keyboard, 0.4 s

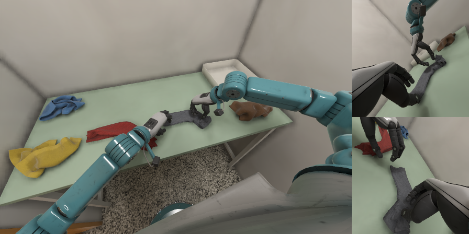R 107 456 368, 6 100 -5, -76 8 64, 22, tips 16 28 124, 21 66 125, 4 66 125. L -41 441 299, 23 86 44, -40 50 -77, 30, tips 15 -24 124, 21 -69 125, 4 -69 125. Base. Head -22 52. Camera 1305, 0 79 61, 100 0 0

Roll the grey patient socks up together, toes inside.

R> d10 r15 s8 i2 j3
